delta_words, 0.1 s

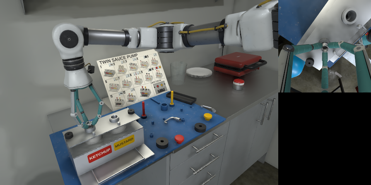R -197 358 519, 2 100 0, 68 -1 -74, 15, tips 0 -13 199, 12 8 199, -12 8 199. Base. Camera 525, -2 43 90, 100 6 0

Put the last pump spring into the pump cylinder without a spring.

R down 1 near 1 close 15t500509497i484491493m515493494 B500500500
